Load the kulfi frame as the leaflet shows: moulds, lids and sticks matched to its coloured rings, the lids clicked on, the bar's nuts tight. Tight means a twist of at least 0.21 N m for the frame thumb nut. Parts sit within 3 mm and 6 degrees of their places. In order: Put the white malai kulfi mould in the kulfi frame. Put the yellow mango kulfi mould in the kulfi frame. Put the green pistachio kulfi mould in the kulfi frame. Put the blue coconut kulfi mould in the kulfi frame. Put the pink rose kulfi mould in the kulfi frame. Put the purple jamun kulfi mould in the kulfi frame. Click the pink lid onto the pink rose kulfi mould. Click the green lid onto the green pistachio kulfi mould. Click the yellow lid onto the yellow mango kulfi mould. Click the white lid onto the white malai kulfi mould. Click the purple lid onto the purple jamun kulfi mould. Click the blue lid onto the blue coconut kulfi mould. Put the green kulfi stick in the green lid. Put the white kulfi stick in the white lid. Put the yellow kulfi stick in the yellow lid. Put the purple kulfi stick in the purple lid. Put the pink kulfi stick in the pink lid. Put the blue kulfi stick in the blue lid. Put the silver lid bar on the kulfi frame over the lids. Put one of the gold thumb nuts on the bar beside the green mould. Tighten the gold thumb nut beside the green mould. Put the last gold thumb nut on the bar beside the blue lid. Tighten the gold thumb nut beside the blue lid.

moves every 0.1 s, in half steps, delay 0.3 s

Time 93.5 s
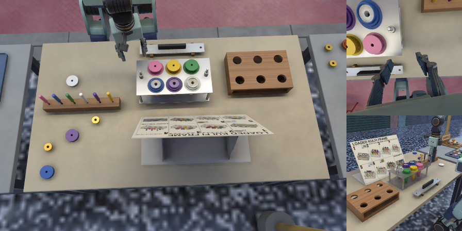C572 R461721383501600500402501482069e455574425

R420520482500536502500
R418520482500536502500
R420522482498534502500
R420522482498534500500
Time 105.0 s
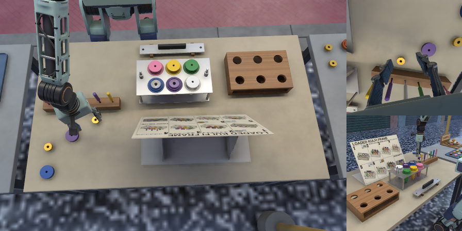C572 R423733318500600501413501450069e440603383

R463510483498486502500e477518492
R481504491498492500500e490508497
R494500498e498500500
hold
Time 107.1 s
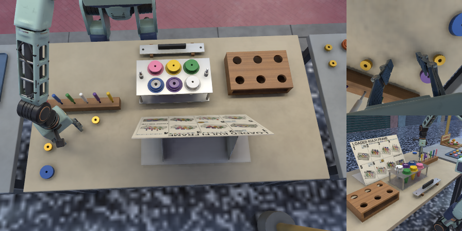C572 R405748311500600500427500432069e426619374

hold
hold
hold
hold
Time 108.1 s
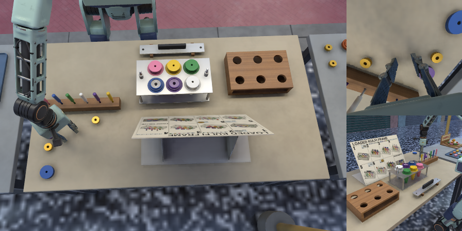C572 R403745312500600500426500432045e425618375

R436482507
R460490505
R482494501
hold
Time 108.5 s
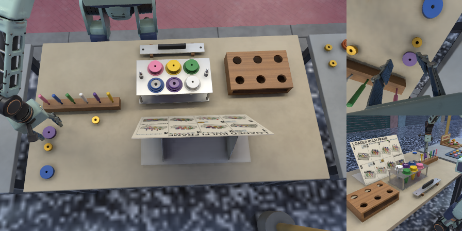C572 R386739314500600500424500435069e417615378

hold
hold
R500508500500502500500
R500518500
R500528500
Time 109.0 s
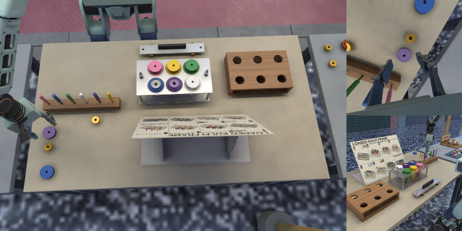C572 R382737314500600500424500435069e414616379

R500534500
R500534500
R500530500
R500520500
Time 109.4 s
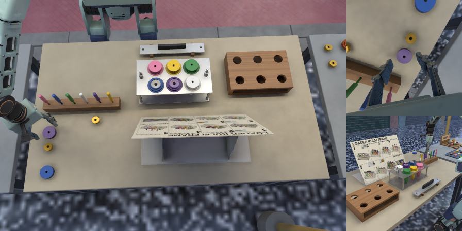C572 R382741315500600500423500436069e414618378

R500512500
hold
hold
R500500500500500500472
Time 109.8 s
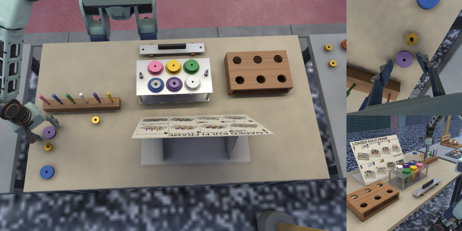C572 R382747315500600500423500436069e413622376

hold
hold
hold
hold
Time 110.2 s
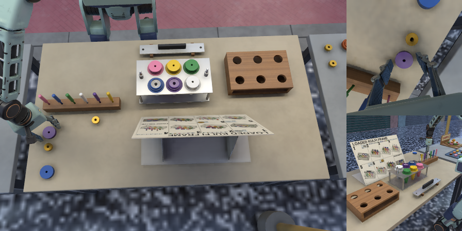C572 R382748315500600500423500436069e413622376

hold
R500500500500500500491
hold
hold
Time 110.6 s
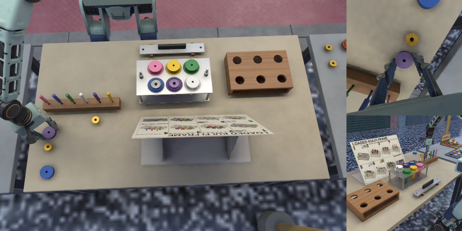C572 R382748315500600500423500436049e413622376

hold
hold
R508490499
R520482500
R544474504500498502500
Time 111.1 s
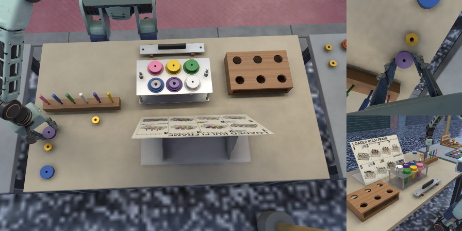C572 R382748315500600500423500436049e413622376

R569470509502496500500
R589468511502496500500
R597472512
R601472512500496500500e563462511
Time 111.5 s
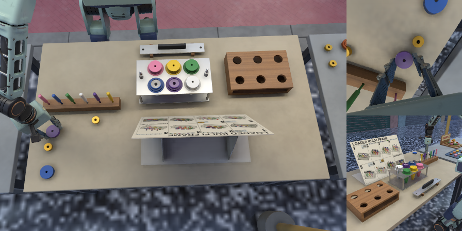C572 R389744315500600499424499435049e416618377

R603472512
R601472512502496500500
R601474512
R603474512502496498500
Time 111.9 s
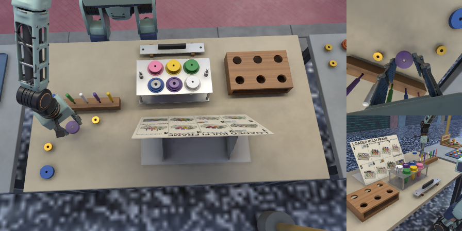C572 R411737317499600499426499433049e429608380

R601474512
R601472512500496500500
R599472512500494500500
R603472510
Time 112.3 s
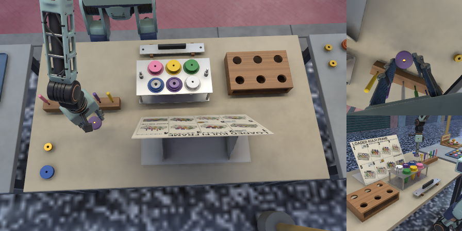C572 R434731320500600500428500431049e441602384

R603472512502496500500
R599474514502496500500
R592474517500496498500
R576478526500496498500
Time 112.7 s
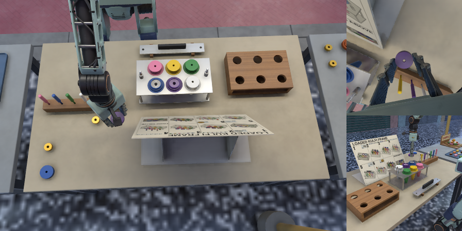C572 R456725322500600500430500429049e452597388

R565484535e534484529
R559484539500498500500e531482532
R555484540500498500500
R553486542502496500500
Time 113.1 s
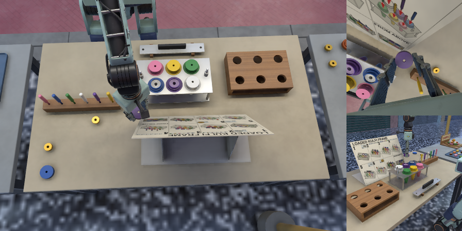C572 R475720327500600500432500427049e461594393

R553486542502496500500
R553486542
R551486542500498500500
R551486542
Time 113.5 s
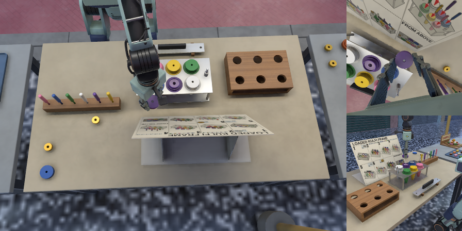C572 R487717336500600500433500425049e466590400

R553484542502496500500
R551486540
R547486536
R536490529500498500500
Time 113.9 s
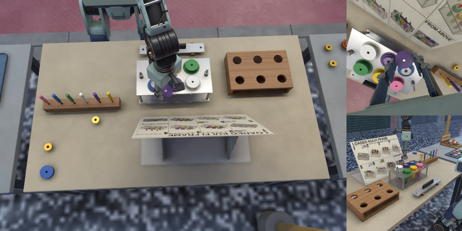C572 R499713345500600500434500424049e470587406

R524494518
R511498507
hold
hold
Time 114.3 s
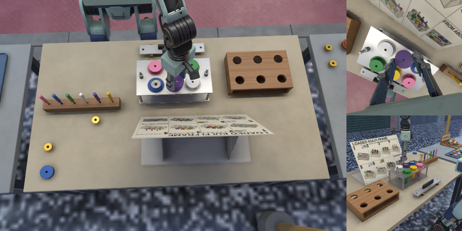C572 R508711352500600500436500423049e473585411

hold
R494506502
R491514509
R485522513
R483528515
